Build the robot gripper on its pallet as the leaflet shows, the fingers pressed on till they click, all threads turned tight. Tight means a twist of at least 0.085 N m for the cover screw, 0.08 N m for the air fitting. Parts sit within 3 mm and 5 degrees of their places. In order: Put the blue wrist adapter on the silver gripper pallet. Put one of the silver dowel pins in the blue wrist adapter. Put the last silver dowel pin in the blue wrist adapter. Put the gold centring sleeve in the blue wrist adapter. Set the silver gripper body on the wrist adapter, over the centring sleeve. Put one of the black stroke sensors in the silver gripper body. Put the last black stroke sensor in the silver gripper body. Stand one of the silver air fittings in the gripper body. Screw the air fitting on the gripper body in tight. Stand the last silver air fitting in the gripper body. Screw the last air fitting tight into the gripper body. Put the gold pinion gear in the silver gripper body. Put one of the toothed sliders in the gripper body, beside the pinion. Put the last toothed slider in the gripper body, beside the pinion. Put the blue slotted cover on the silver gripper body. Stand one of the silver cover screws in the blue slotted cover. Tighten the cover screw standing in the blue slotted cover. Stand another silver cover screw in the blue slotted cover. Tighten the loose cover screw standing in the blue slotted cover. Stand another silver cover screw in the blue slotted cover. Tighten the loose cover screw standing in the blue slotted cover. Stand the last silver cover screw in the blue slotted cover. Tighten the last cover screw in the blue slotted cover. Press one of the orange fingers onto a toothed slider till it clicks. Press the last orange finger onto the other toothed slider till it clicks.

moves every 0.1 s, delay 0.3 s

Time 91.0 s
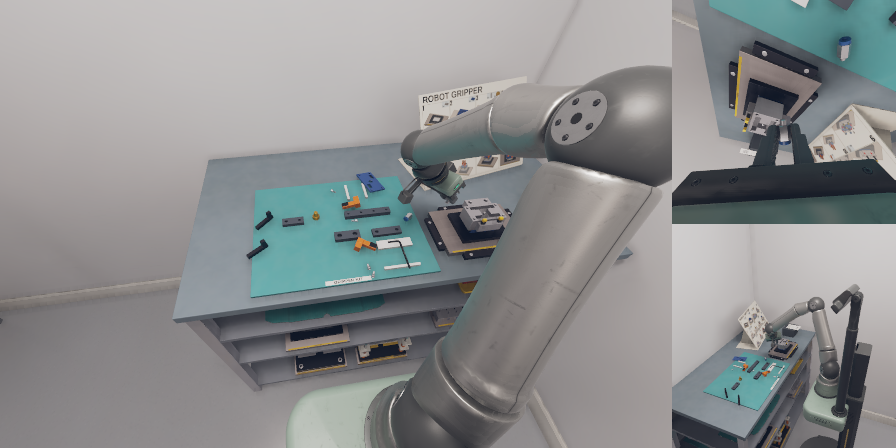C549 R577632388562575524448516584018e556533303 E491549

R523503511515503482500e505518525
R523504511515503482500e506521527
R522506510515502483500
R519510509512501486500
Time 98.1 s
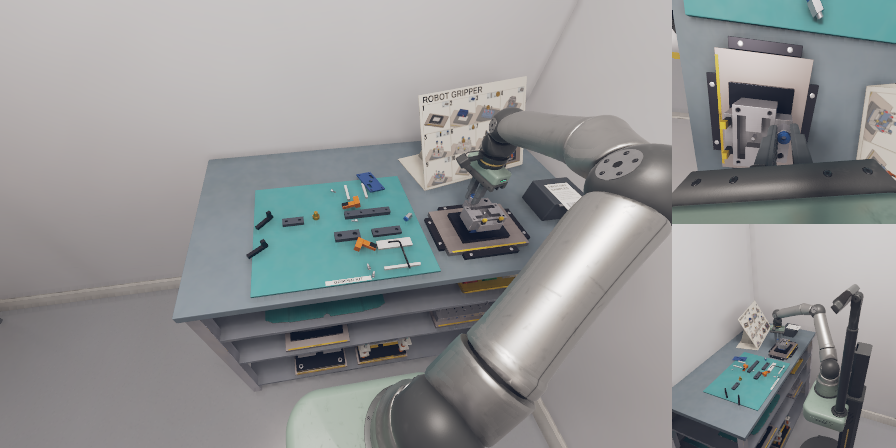C549 R596643397500600500496500600016e584554312 E491549

R500502500500555500500
R500502500500555500500
R500502500500556500500
R500502500500556500500
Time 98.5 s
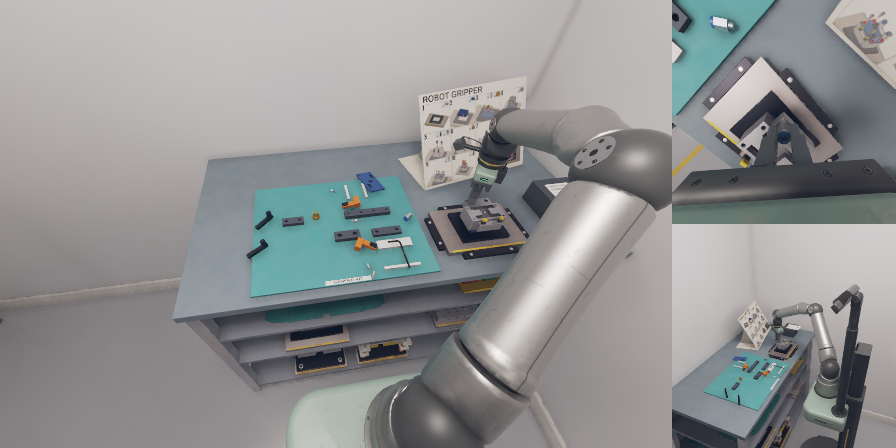C549 R596643397500600500565500576016e578551314 E491549

R500502500500556500500e489497505
R500502500500556500500
R500502500500555500500
R500502500500555500500
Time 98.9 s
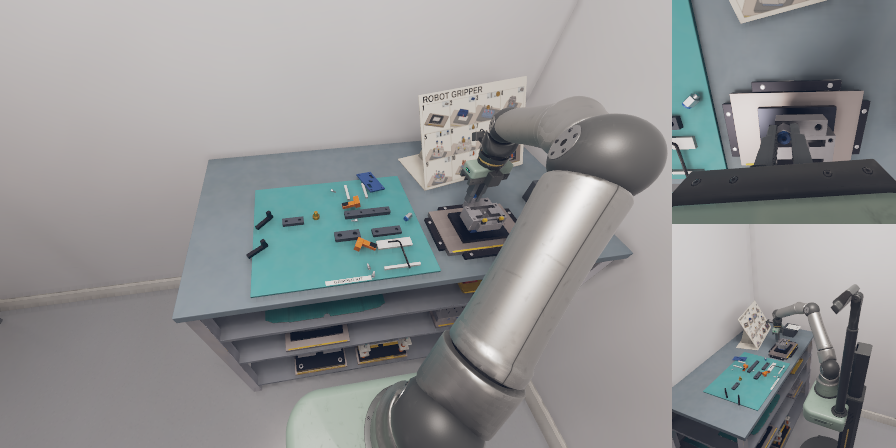C549 R596643397500600500600500500016e572549317 E491549

R500502500500556500500
R500502500500556500500
R500502500500555500500
R500502500500556500500e489500505
